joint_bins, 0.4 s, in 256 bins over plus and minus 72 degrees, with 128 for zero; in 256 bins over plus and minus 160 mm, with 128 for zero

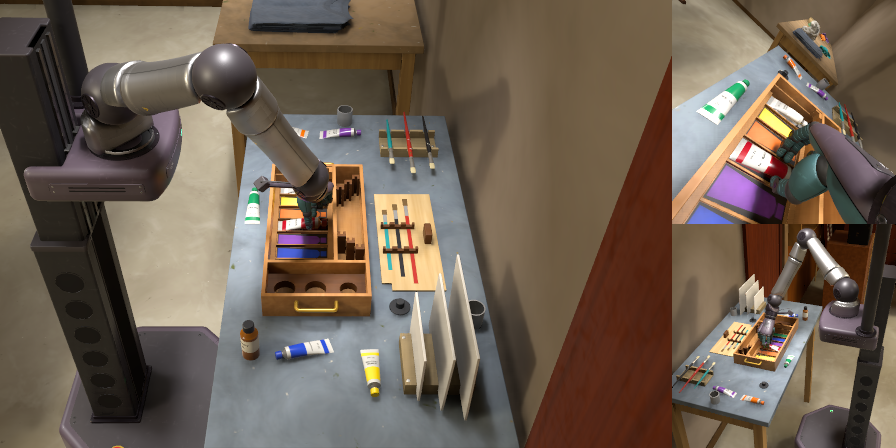R joints 40 63 33 110 16 23 -124, 430 42 34, 4 0 -100, 4 100 0, 27, tips 15 26 125, 23 68 125, 6 67 126, -10 40 65, -22 39 57. Torso joints 820. Base. Camera 446 -1165 1108, 3 74 -67, 100 -2 2

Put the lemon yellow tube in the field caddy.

134 110 132 134 132 137 135 126 128 122 128 128 134 128 127 134 128 128 128 129 129 128 130 128 128 128 128
